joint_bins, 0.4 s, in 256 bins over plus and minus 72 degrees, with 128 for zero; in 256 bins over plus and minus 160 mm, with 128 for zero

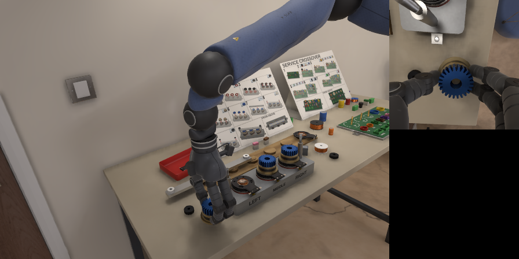R joints 113 -4 -109 89 -70 23 14, 695 247 924, 0 0 -100, -98 18 0, 43, tips 0 -33 176, 15 33 177, -15 33 178. Torso joints 581. Base. Camera 296 594 1382, 71 -58 -40, -66 -74 -11

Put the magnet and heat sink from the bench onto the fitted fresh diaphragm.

129 128 129 128 127 129 128 48 128 128 128 128 128 128 128 128 128 128 128 128 128
